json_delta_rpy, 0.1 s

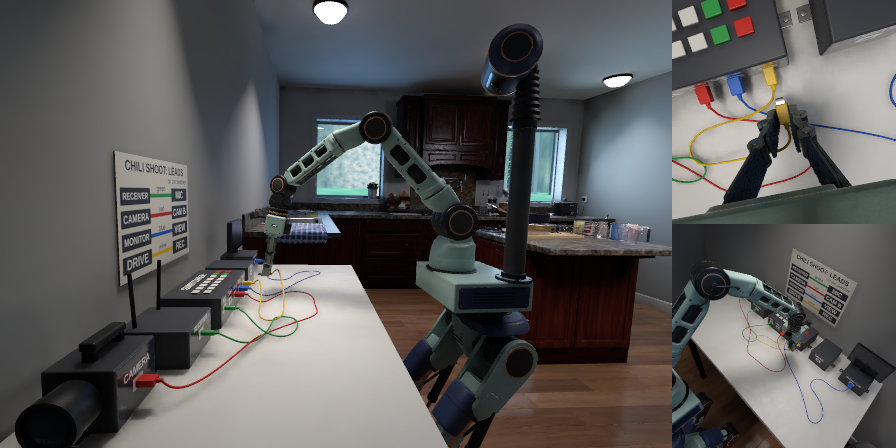R 594 -162 91, 19 1 -98, -6 -100 -2, 16. Base. Camera 512 943 352, -13 -99 -10, -99 13 2

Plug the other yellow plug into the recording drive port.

{"arm": {"position": {"x": 1.0, "y": -11.4, "z": -2.0}, "grip": 0.06}}
